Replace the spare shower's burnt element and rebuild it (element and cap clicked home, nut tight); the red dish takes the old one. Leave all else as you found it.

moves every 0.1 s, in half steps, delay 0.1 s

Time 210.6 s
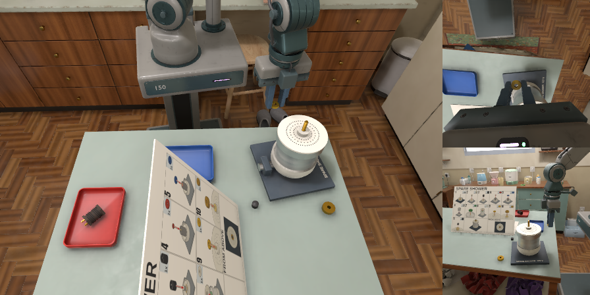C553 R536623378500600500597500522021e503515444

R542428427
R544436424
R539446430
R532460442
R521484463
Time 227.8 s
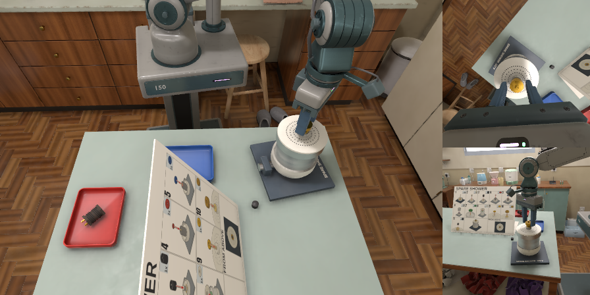C553 R549619357500600500448500414040e533537441

R500500500500388500500
R500500500500376500500e465472485
R500500500499374502500
R498500499499374502500
R500500500500374500500
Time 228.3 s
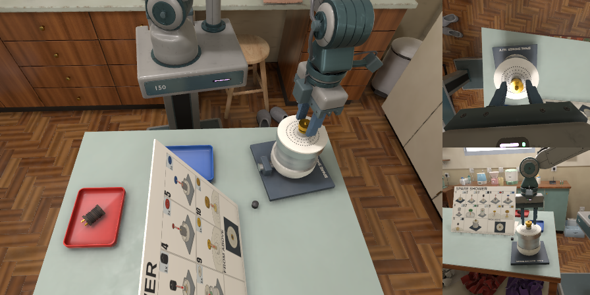C553 R549619357500600500536500407040e526532437

R498500499500374500500
R500500500499374502500e469482482
R500500500499374502500
R500500500500374500500
R497500501502374501500e472488480
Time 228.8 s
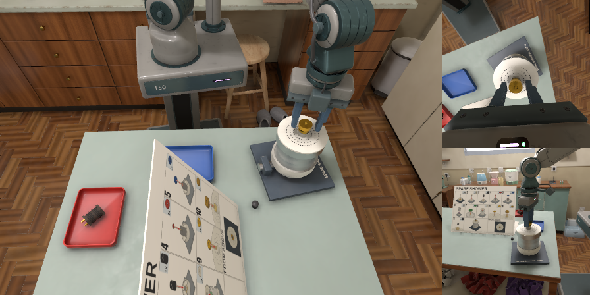C553 R549619357500600500600500491040e517526432

R497500501499374502500
R502500501499374502500
R500500500499374502500
R498500499502374501500
R500500500500374500500e477494483
